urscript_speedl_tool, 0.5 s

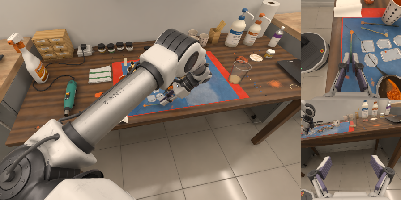R 585 561 180, -25 21 95, 97 12 23, 96. L 62 588 492, -70 71 -10, -14 1 99, 6. Camera 1387, 0 76 65, 100 0 0

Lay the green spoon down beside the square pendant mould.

speedl(in_tool([0.000, 0.000, 0.000, 0.00, 0.00, 0.00]), a=5) # right
rq_move(0) # right
speedl(in_tool([0.177, 0.003, -0.035, -0.21, -0.38, 0.32]), a=5) # left
rq_move(255) # left
